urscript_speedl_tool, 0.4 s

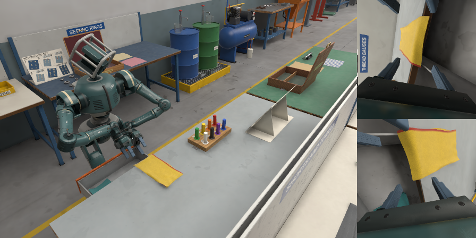R -332 1018 1164, 48 80 -37, 59 -60 -54, 77. L -264 1053 1266, 56 38 -74, -28 92 26, 83. Base. Camera 1889, -2 54 84, 100 3 0

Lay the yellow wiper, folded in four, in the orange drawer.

speedl(in_tool([0.012, -0.039, 0.017, -0.61, 0.05, -0.06]), a=5) # right
rq_move(76) # right
speedl(in_tool([0.000, 0.000, 0.000, 0.00, 0.00, 0.00]), a=5) # left
rq_move(64) # left
set_base([0.000, 0.000, 0.000])
